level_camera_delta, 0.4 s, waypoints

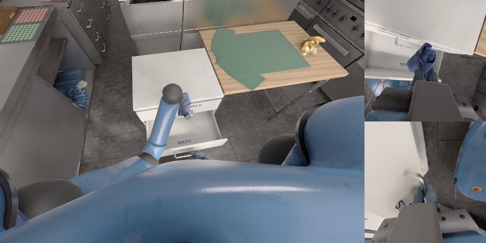R 76 944 183, -44 76 48, 15 59 -79, 12. L 8 580 377, 19 91 36, 93 -29 22, 13. Base. Camera 1525, 0 90 43, 100 0 0

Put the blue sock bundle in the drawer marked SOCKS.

R501501498499500500489 L556600476471512510494 B500500500
